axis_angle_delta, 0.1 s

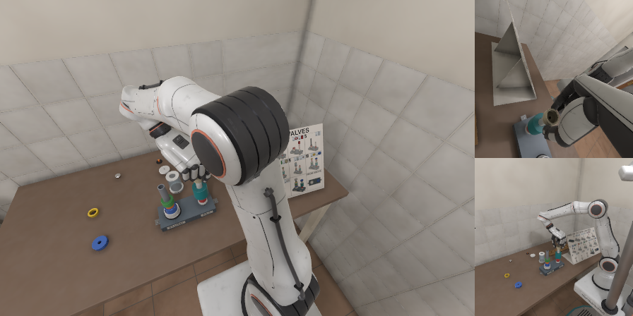R 471 85 206, 0 0 -100, -77 -63 0, 26, tips 21 34 177, 22 98 178, 9 64 89, -14 61 79, -31 59 72. Base. Camera 16 126 737, 64 -28 -71, -40 -92 0

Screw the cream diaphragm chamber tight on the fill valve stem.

position: 0.0 -0.1 0.1; rotation: -0.01 0.00 1.00 29.4; gripper: 3.1; thumb: 0.0 -0.3 0.0; index: 0.0 0.4 0.0; middle: 0.0 -0.2 0.7; ring: 0.0 -0.2 0.5; little: 0.1 -0.2 0.5
base: 0.0 0.0 0.0
